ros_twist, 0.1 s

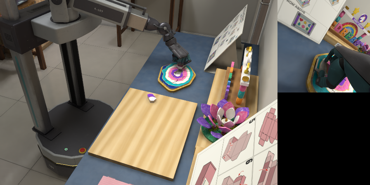R 619 290 831, 3 3 -100, 100 -3 3, 11, tips 17 24 105, 17 69 105, 7 32 70, -8 28 64, -17 31 57. Base. Camera 1160 -957 1682, -44 65 -62, 83 56 0

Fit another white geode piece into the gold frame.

twist: {linear: {x: -0.002, y: 0.002, z: -0.018}, angular: {x: 0.00, y: 0.00, z: 0.00}}
gripper: {position: 0.000}
thumb: {thumb_x: 0.000, thumb_y: 0.000, thumb_z: 0.000}
index: {index_x: 0.000, index_y: 0.000, index_z: 0.000}
middle: {middle_x: 0.000, middle_y: 0.000, middle_z: 0.000}
ring: {ring_x: 0.000, ring_y: 0.000, ring_z: 0.000}
little: {little_x: 0.000, little_y: 0.000, little_z: 0.000}
cmd_vel: {linear: {x: 0.000, y: 0.000}, angular: {z: 0.00}}
